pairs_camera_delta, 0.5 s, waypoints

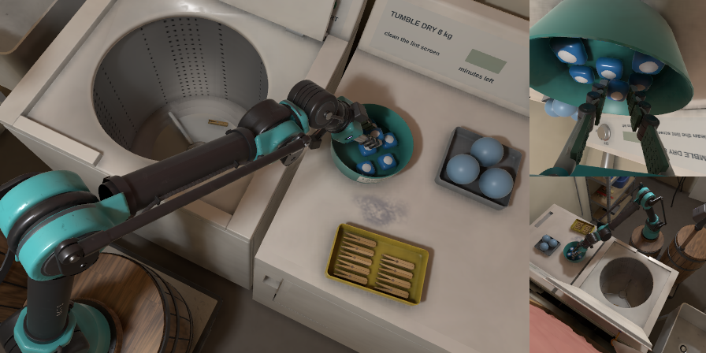R 249 -98 1015, 63 15 76, -21 -91 35, 30. Camera 1410, 3 -37 -93

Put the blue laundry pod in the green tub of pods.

position x=+1 y=+1 z=+3 rotation rx=+0.0 ry=+0.0 rz=+0.1 grip=+14
